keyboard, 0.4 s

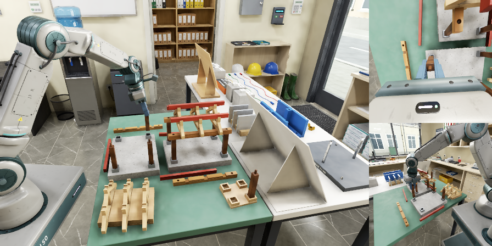R -172 470 940, 24 97 6, 20 0 -98, 17. Base. Camera 637, 0 49 87, 100 0 0

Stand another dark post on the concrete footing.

> f8 s1 x17
